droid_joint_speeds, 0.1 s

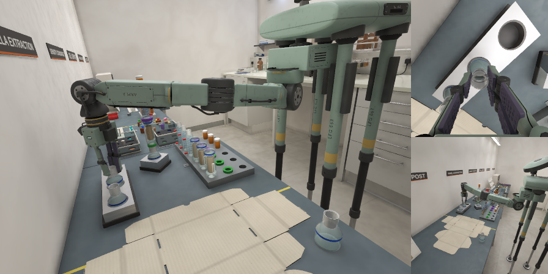R joints -23 101 91 51 81 96 16, 895 -40 888, 0 0 -100, -71 -70 0, 28. Torso joints 609. Base. Camera 831 650 1200, -34 -87 -36, -91 40 -8

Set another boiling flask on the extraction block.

[-0.01, -0.02, 0.01, 0.02, 0.01, -0.02, -0.01, 0.80, 0.000, 0.000, 0.000, 0.00]
